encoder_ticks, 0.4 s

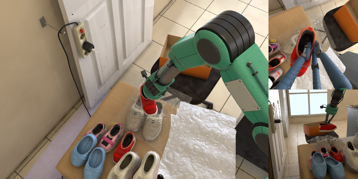R joints 14 52 -1 109 91 -14 53, 752 -253 196, 25 -31 -92, 30 -88 37, 14. Torso joints 31. Camera 378 392 1479, 31 -41 -86, -81 -58 -1
2207,2643,2040,3292,3083,1890,2646,14,31

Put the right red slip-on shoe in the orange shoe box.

2346,2683,1983,3282,2975,2055,2526,8,31
